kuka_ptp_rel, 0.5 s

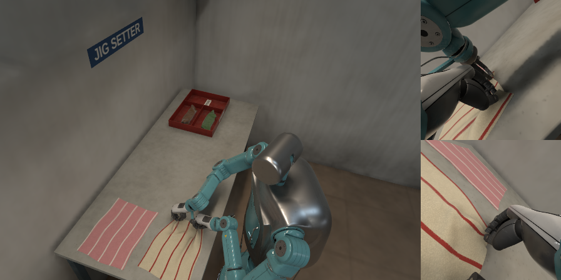R joints 42 25 -61 109 5 -99 81, 475 -130 14, 0 0 -100, 92 -40 0, 0, tips 16 43 121, 21 56 124, 4 55 123. L joints 34 13 -76 117 -11 -77 54, 370 -77 30, 22 -13 -97, -84 47 -26, 0, tips 16 -41 122, 21 -54 124, 4 -55 124. Torso joints 295. Base. Camera 428 683 1292, -8 -75 -66, -100 5 6

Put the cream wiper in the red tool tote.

R: PTP_REL {A1 0.71, A2 -0.20, A3 0.41, A4 0.84, A5 0.47, A6 -0.95, A7 -0.72}
R: SET_thumb({thumb_x 0.3, thumb_y 1.2, thumb_z -0.6})
R: SET_index({index_x -0.3, index_y -2.2, index_z -0.4})
R: SET_middle({middle_x -0.2, middle_y -2.9, middle_z -0.8})
L: PTP_REL {A1 0.49, A2 -0.31, A3 0.44, A4 0.74, A5 1.00, A6 -1.44, A7 -0.76}
